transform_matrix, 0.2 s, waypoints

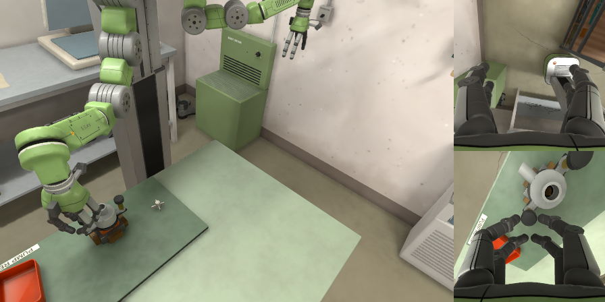R 290 -604 124, -1 0 -100, 89 46 0, 27, tips 19 -22 147, 18 22 147, -18 10 143, -18 -9 143. L 418 474 287, 0 0 -100, 0 -100 0, 126, tips 18 74 147, 18 -74 147, -18 -74 147, -18 74 147. Base. Camera 775 -781 745, -35 67 -65, 85 52 8
right matrix: -0.457 0.889 -0.005 0.290 0.889 0.457 0.005 -0.604 0.006 -0.003 -1.000 0.124; gripper: 0.027; thumb: 0.019 -0.022 0.147; index: 0.018 0.022 0.147; middle: -0.018 0.010 0.143; ring: -0.018 -0.009 0.143
left matrix: 1.000 0.000 -0.003 0.418 0.000 -1.000 -0.001 0.474 -0.003 0.001 -1.000 0.287; gripper: 0.126; thumb: 0.018 0.074 0.147; index: 0.018 -0.074 0.147; middle: -0.018 -0.074 0.147; ring: -0.018 0.074 0.147
base: 0.000 0.000 0.000

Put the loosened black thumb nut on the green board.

right matrix: 0.058 0.998 -0.004 0.280 0.998 -0.058 0.007 -0.605 0.007 -0.004 -1.000 0.123; gripper: 0.033; thumb: 0.019 -0.024 0.147; index: 0.018 0.024 0.147; middle: -0.018 0.022 0.146; ring: -0.018 -0.022 0.146
left matrix: 1.000 -0.001 -0.001 0.418 -0.001 -1.000 -0.001 0.474 -0.001 0.001 -1.000 0.287
base: 0.000 0.000 0.001
